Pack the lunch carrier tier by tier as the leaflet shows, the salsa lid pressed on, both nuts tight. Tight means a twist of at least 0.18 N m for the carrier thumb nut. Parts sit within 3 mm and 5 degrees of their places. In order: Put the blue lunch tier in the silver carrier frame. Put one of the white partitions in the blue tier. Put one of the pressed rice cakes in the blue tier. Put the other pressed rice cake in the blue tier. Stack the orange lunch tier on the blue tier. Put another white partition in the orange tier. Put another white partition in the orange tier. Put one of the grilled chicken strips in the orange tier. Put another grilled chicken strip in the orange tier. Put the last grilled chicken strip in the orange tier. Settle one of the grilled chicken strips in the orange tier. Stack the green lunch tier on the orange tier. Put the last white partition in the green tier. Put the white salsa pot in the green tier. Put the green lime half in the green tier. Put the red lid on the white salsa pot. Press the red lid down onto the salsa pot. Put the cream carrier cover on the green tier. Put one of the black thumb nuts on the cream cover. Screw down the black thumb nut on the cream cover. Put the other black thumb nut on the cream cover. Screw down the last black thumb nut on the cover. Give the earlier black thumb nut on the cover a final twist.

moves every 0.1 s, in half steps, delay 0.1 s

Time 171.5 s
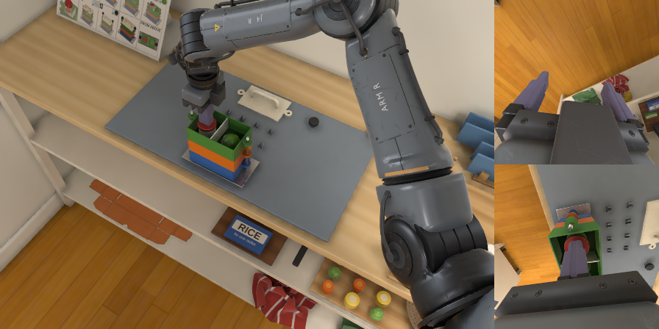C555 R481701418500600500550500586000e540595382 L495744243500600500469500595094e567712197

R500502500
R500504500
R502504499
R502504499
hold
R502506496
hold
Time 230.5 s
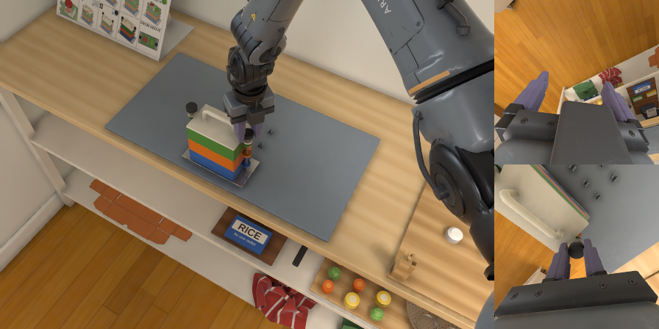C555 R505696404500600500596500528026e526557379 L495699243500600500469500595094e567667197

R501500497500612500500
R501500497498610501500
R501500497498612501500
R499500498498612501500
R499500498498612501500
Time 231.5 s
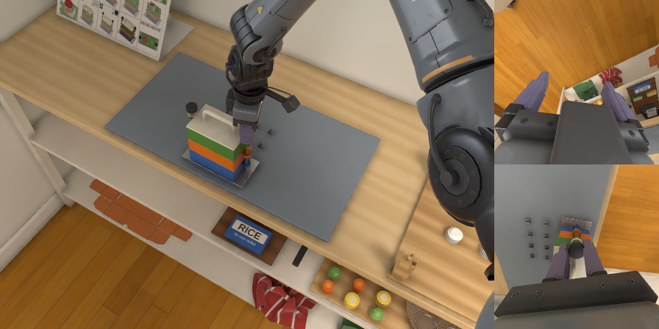C555 R505696404500600500469500405026e540561387 L495699243500600500469500595094e567667197

R500502500500608500510
R500500500500574500506
R500500500500528500500
hold
hold
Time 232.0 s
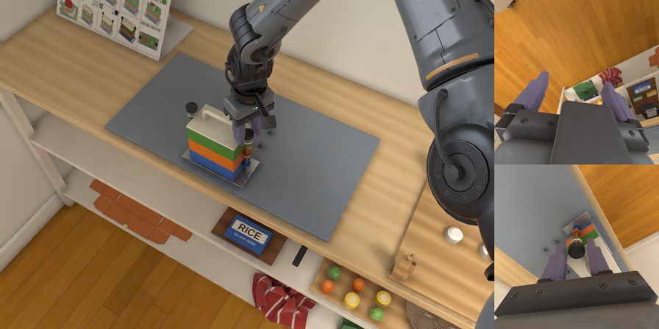C555 R505696404500600500418500443032e544563389 L495699243500600500469500595094e567667197

hold
R500500500500496500500
R500500500500462500500
R500500500500418500500
R500500500500396500500
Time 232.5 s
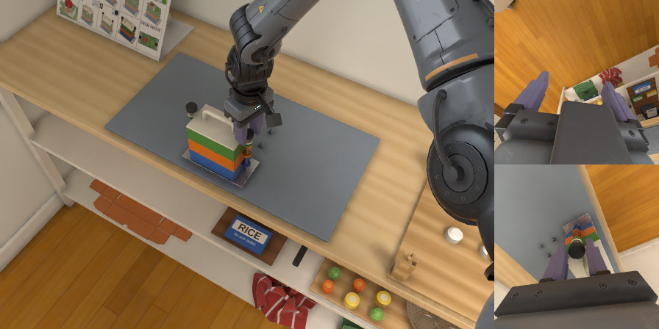C555 R505696404500600500432500427032e543563388 L495699243500600500469500595094e567667197

R498500501500390500500
R498500501500390500500
R500500500500390500500
R502500499500390500500
R499500498500390500500e471488485
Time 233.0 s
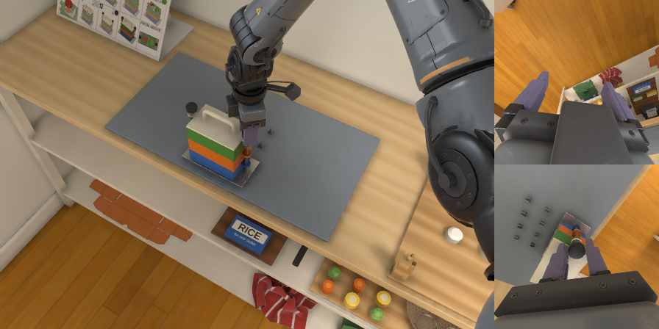C555 R505697404500600500531500405032e538560386 L495699243500600500469500595094e567667197

R500500500500392500500
R500500500500392500500
R500500500500390500500
R500500500500390500500
R498500501500390500500
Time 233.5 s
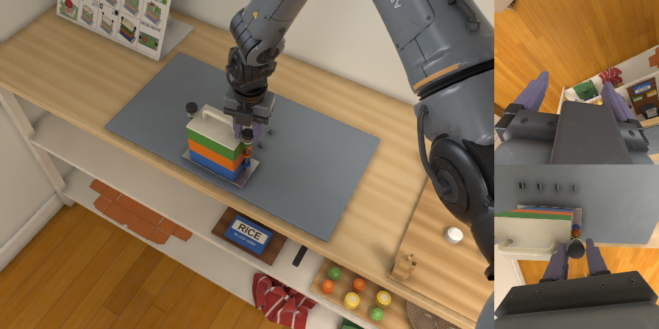C555 R505697404500600500598500481032e531558382 L495699243500600500469500595094e567667197

R500500500500390500500e468494480
R500498500500390500500
R500500500500392500500
R500500500498392501500
R500500500500390500500
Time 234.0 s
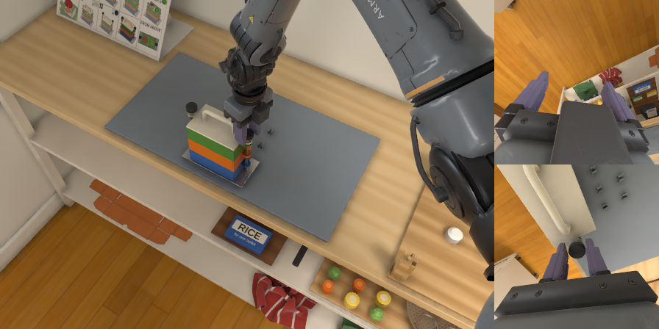C555 R505697404500600500565500576032e523557377 L495699243500600500469500595094e567667197

R500500500500390500500e463502476
R500500500500390500500
R500500500500390500500
R500500500500392500500
R500500500500392500500e465512475
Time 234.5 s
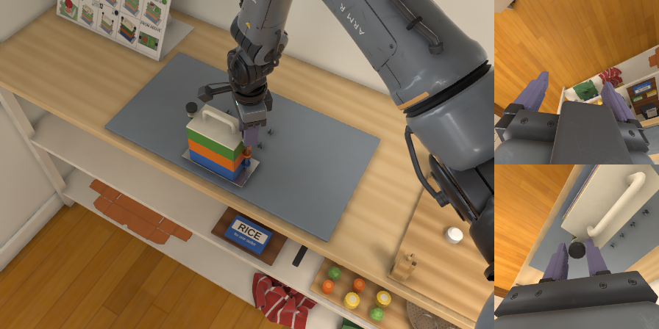C555 R505697404500600500464500593032e514557371 L495699243500600500469500595094e567667197

R500500500500390500500
R500500500500390500500
R500500500500390500500e482508487
R500500500499390498500e493504497
R500500500499392498500
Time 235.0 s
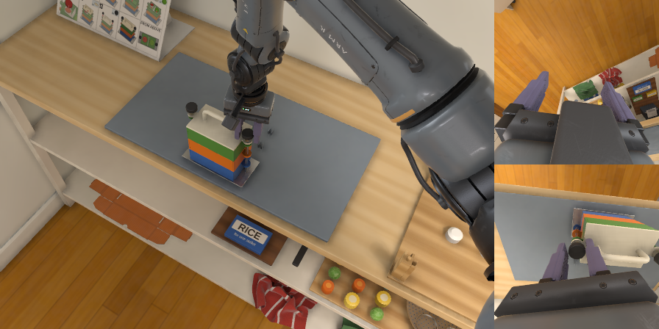C555 R505697403500600500401500514032e506560365 L495699243500600500469500595094e567667197

R500500500498392501500
R500500500500394500500
R500500500500428500500
R500500500500472500500
R501500502500496500500
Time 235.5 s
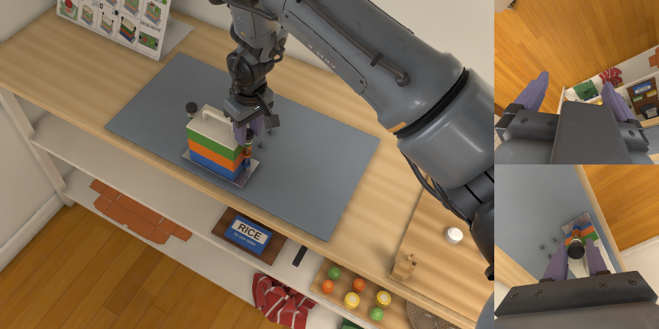C555 R505697403500600500424500435032e500564361 L495699243500600500468500595094e567666197

hold
hold
R500498500
R500496500500500500488
hold
hold
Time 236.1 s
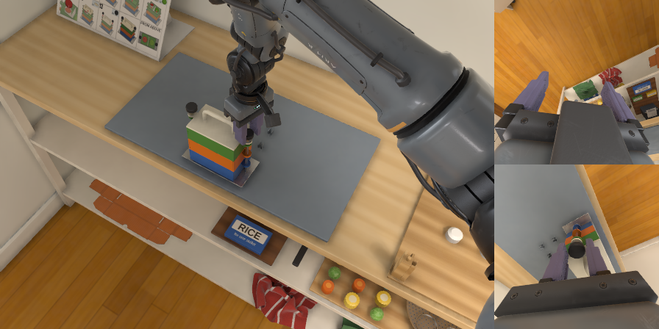C555 R505696404500600500424500435032e500563361 L495699243500600500469500595094e567666197

hold
hold
hold
R500500500500504500500
R500500500500540500500
R500500500500584500500e525484520
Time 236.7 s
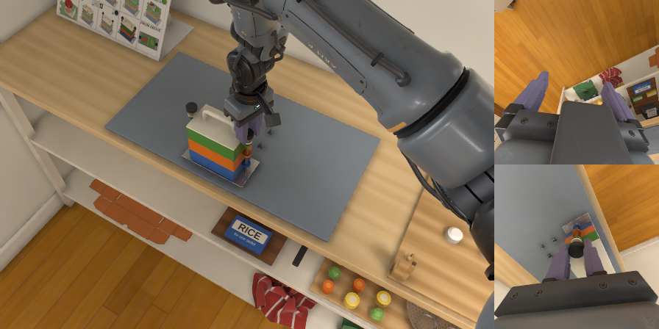C555 R505696404500600500424500436026e500563361 L495699243500600500469500595094e567666197

R500500500500606500500
R500500500500612500500
R500500500500612500500e532486524
R500500500500610500500
R500500500500612500500
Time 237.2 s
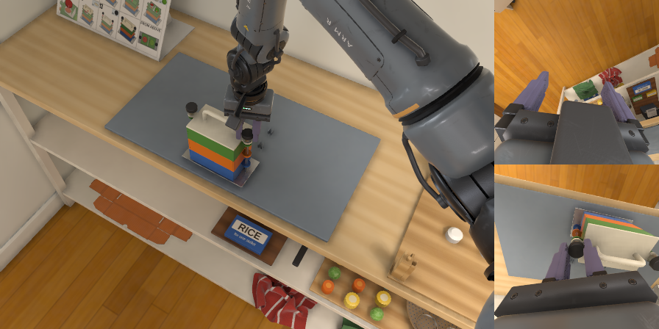C555 R505696404500600500403500526026e509559368 L495699243500600500469500595094e567667197

R500500500500612500500
R500500500500610500500e531494523
R500500500500612500500
R500500500500612500500
R500500500500612500500
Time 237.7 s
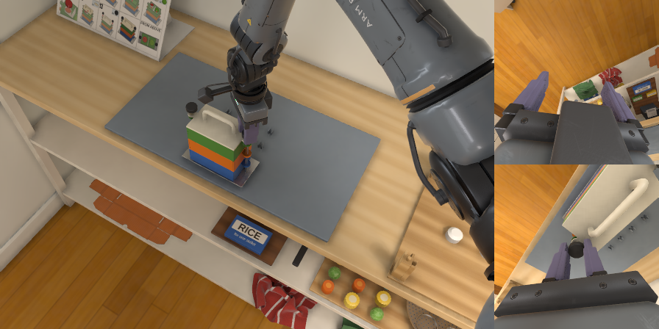C555 R505696404500600500478500597026e519557375 L495699243500600500469500595094e567667197

R500500500500612500500
R500500500500610500500e527502516
R500500500500610500500
R500500500500612500500
R500500500500612500500
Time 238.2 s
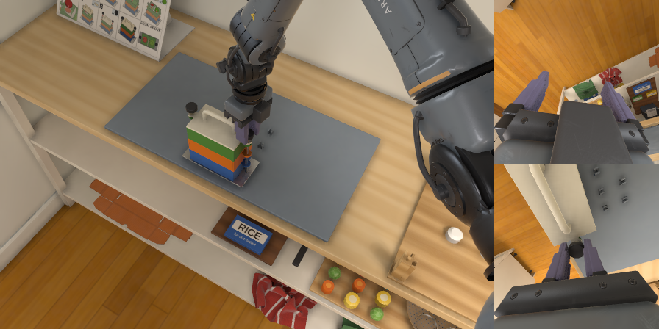C555 R505696404500600500575500566026e528557380 L495699243500600500469500595094e567667197

R500500500500610500500
R500500500500612500500
R500500500500612500500
R500500500500610500500e518506510
R500500500500610500500
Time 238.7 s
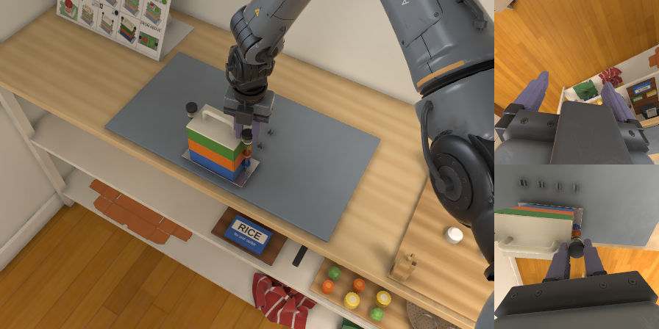C555 R505696404500600500593500464026e536559385 L495699243500600500469500595094e567667197

R500500500500612500500
R500500500500612500500
R500500500500612500500
R500500500500612500500
R500500500500612500500
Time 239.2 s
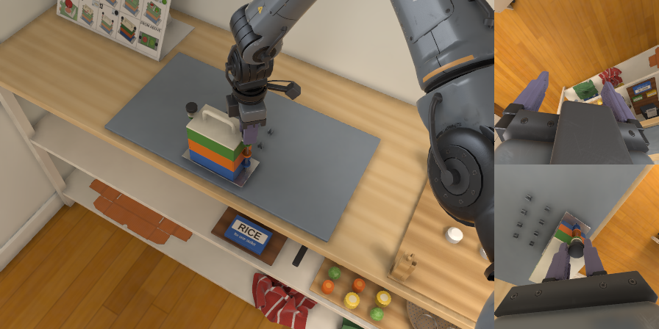C555 R505696404500600500512500401026e541561387 L495699243500600500469500595094e567667197

R500500500500612500500
R500500500500610500500
R500500500500608500510
R500500500500572500506
R500500500500528500500
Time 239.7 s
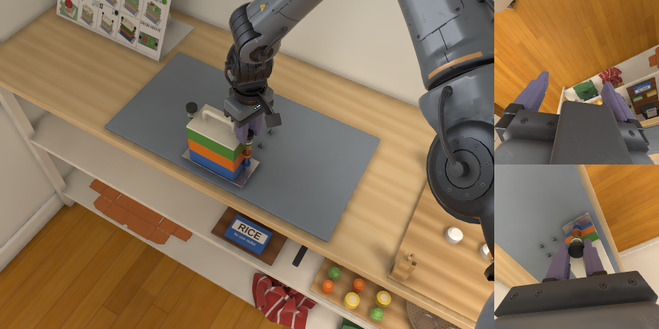C555 R505696404500600500419500442026e547565390 L495699243500600500469500595094e567667197

hold
hold
hold
R500500500500496500500
R500500500500462500500
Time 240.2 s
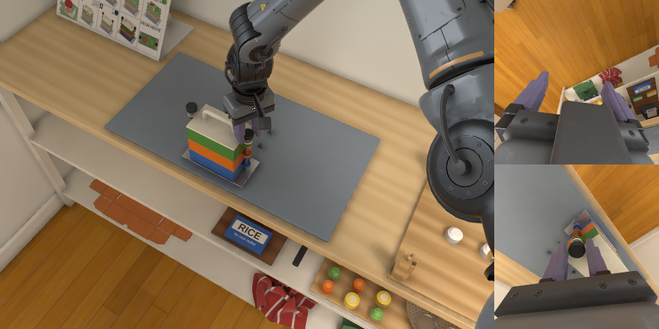C555 R505696404500600500412500453032e547565390 L495699243500600500469500595094e567667197

R500500500500418500500
R500500500500396500500
R499500498500392500500
R500500500500392500500e476488489
R500500500500392500500
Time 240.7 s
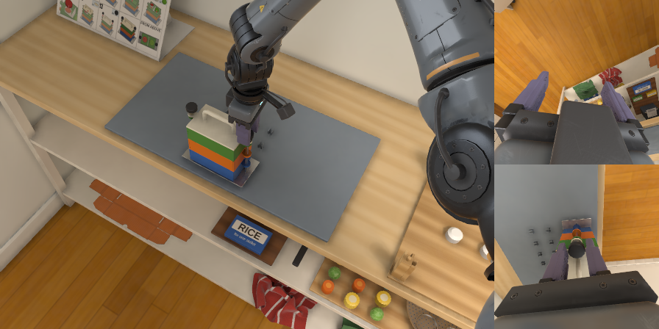C555 R505696404500600500466500406032e544563389 L495699243500600500469500595094e567667197

R500500500500392500500
R498500501500392500500
R498500501500392500500
R500500500500394500500
R502500499500392500500
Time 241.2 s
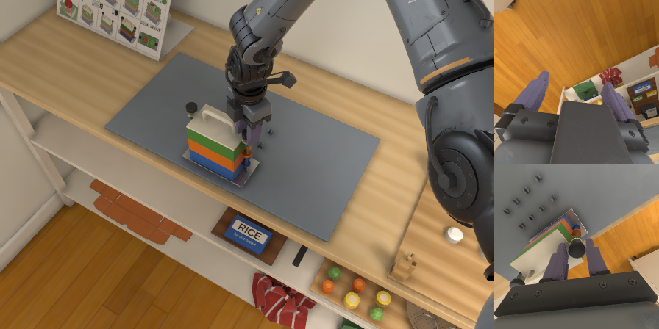C555 R505696404500600500565500424032e538560386 L495699243500600500469500595094e567667197

R500500500500392500500
R498498501500392500500
R500498500500392500500
R500500500500392500500e470492483
R500502500500392500500
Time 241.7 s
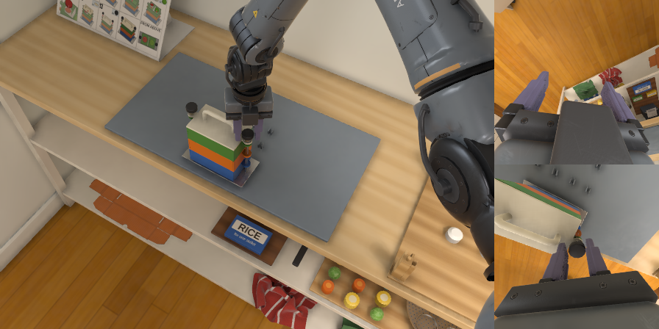C555 R505696404500600500598500518032e532558383 L495699243500600500469500595094e567667197

R501500502500392500500
R500500500498392501500
R500500500498394501500
R500498500500392500500e465498479
R500498500500392500500
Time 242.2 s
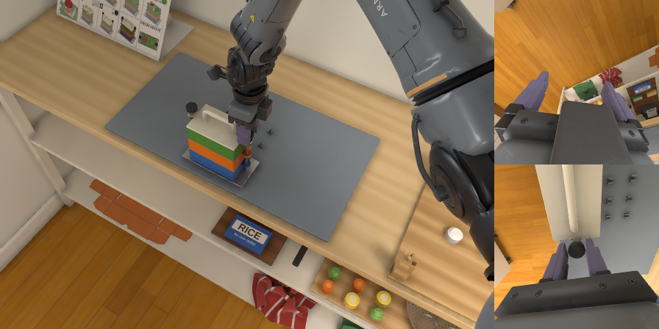C555 R505697404500600500534500594032e524557378 L495699243500600500469500595094e567667197

R500500500500392500500
R500500500500392500500
R500500500498394501500e466506477
R500500500498394501500
R500500500500392500500
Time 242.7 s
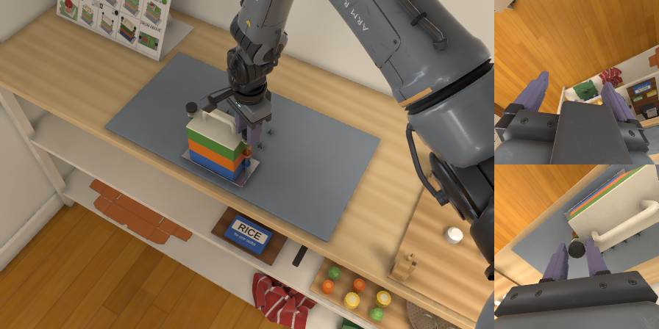C555 R505696404500600500435500576032e514557372 L495699243500600500469500595094e567667197

R500500500500392500500
R500500500500392500500
R500500500500392500500e464520473
R500500500498396501500
R500500500498430501500
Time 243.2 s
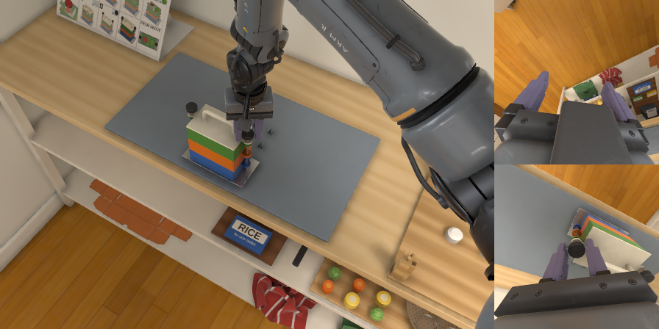C555 R505696404500600500402500482032e505561365 L495699243500600500469500595094e567667197

R500500500500474500500
hold
hold
R500500500500500500488
hold
hold
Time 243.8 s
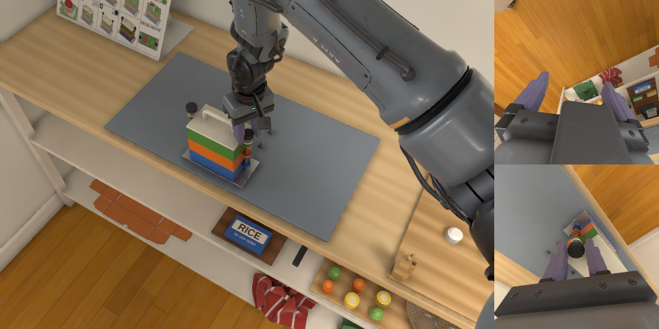C555 R505696404500600500412500452032e502562363 L495699243500600500469500595094e567667197

hold
R500500500
hold
R500500500500504500500
R500500500500538500500
R500500500500582500500
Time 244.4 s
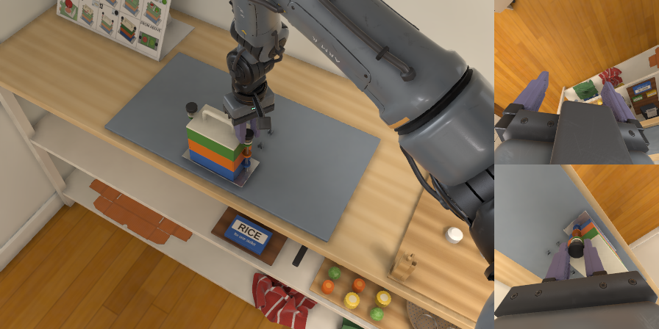C555 R505696404500600500412500453026e502562363 L495699243500600500469500595094e567667197

R500500500500602500500e528486522
R500500500500606500500
R500500500500608500500
R500500500500608500500
R500500500500608500500
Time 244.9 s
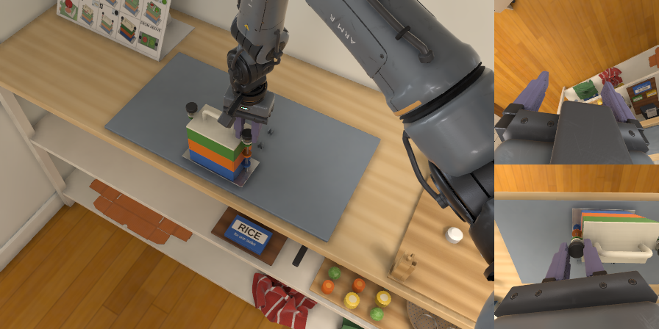C555 R505696404500600500410500543026e511558369 L495699243500600500469500595094e567667197

R500500500500608500500e530494521
R500500500500608500500
R500500500500608500500
R500500500500608500500
R500500500500608500500
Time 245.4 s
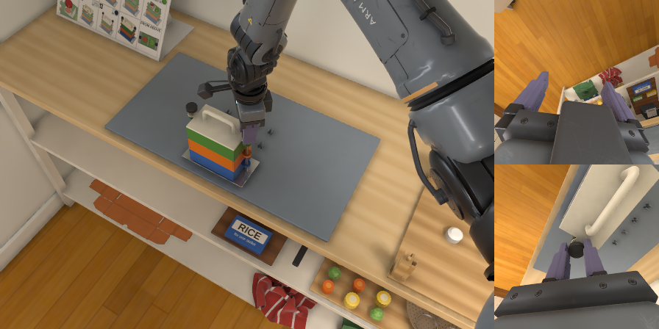C555 R505696404500600500492500600026e520557376 L495699243500600500469500595094e567667197

R500500500500608500500
R500500500500608500500e524502515
R500500500500608500500
R500500500500608500500
R500500500500608500500
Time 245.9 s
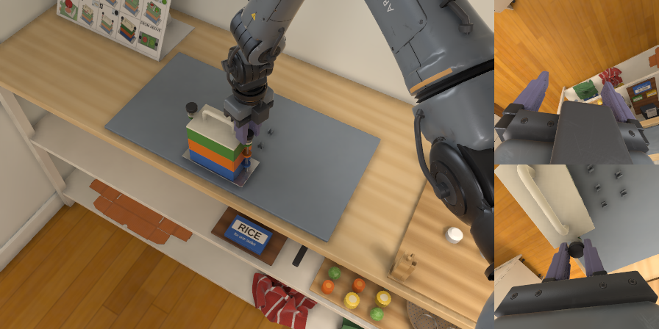C555 R505697404500600500582500557026e529557381 L495699243500600500469500595094e567666197

R500500500500608500500
R500502500500608500500
R500502500500606500500
R500502500500606500500
R500502500500608500500
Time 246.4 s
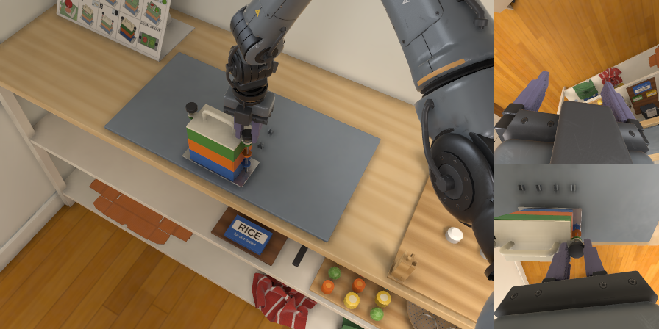C555 R505697404500600500590500457026e536559385 L495699243500600500469500595094e567666197

R500502500500608500500
R500502500500608500500
R500502500500608500500
R500502500500608500500e510508505
R500502500500608500500
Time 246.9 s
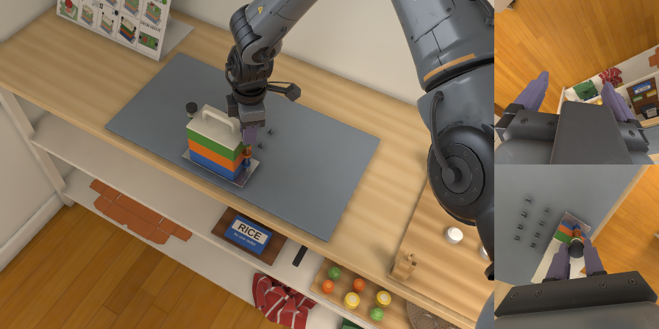C555 R505697404500600500508500400026e542562388 L495699243500600500469500595094e567666197

R500502500500608500500
R500502500500608500500
R500502500500606500510
R500502500500570500506
R500502500500526500500
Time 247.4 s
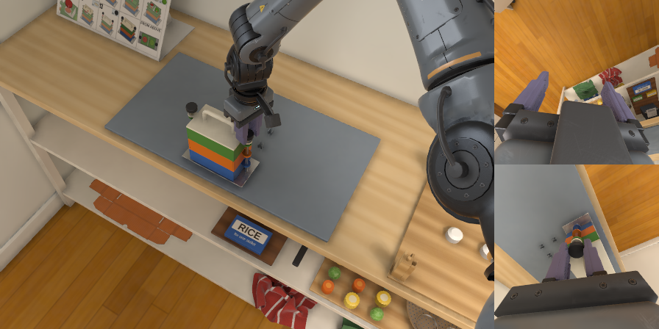C555 R505697404500600500418500442026e546565390 L495699243500600500469500595094e567667197

hold
hold
hold
R500498500500496500500
R500498500500462500500
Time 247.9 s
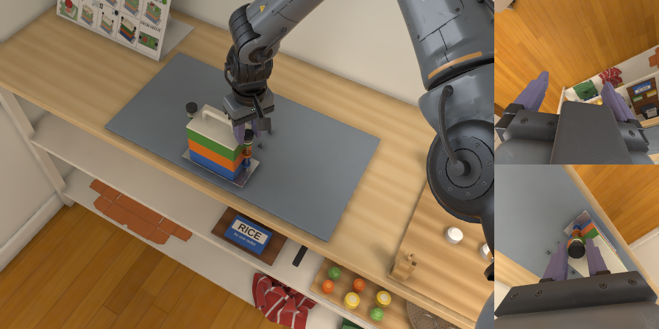C555 R505697404500600500412500452032e546565390 L495699243500600500469500595094e567667197

R500500500498420501500
R500500500498398501500
R500500500500392500500
R500500500500392500500
R500500500500392500500
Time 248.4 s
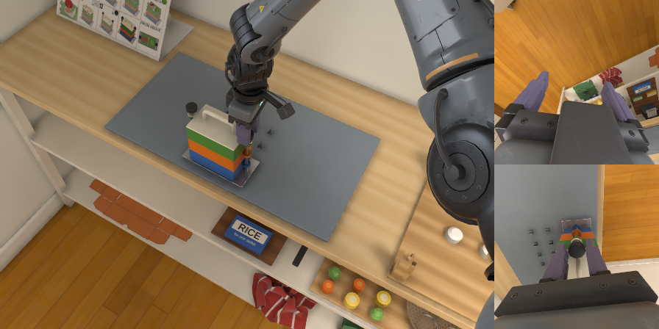C555 R505697404500600500466500406032e543563389 L495699243500600500469500595094e567667197

R500500500500392500500
R499500498500392500500
R500500500501394502500
R501500502501394502500
R498500501500392500500
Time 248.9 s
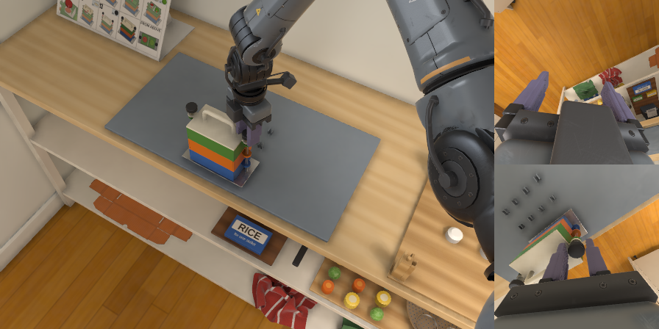C555 R505697404500600500564500423032e538561386 L495699243500600500469500595094e567667197

R500500500500392500500e471490485
R500500500500392500500
R500500500500394500500
R498500501500394500500
R500500500500392500500
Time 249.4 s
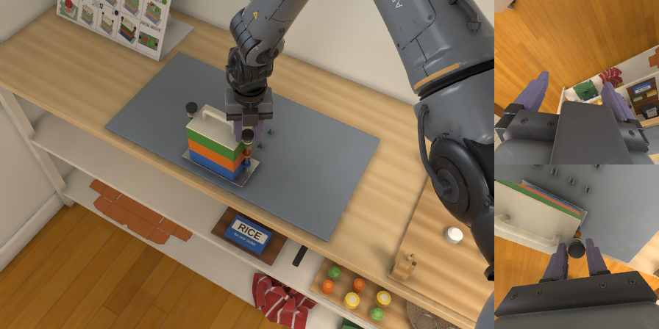C555 R505697404500600500599500517032e531558383 L495699243500600500469500595094e567667197

R500500500500392500500
R500498500500392500500
R500498500500394500500
R500500500498394501500e465498479
R500500500498392501500
